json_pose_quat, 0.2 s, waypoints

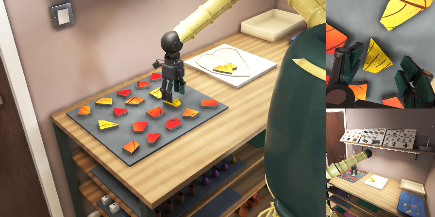R 689 -51 60, 0 0 -100, 11 -99 0, 70. Base. Camera -217 861 855, 60 -57 -56, -70 -71 -3
{"arm": {"position": [0.689, -0.051, 0.060], "rotation": [0.002, 0.998, 0.056, -0.001], "gripper": 0.070}, "base": [0.000, 0.000, 0.000]}

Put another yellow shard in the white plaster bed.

{"arm": {"position": [0.689, -0.051, 0.058], "rotation": [-0.001, 0.998, 0.056, 0.000]}}
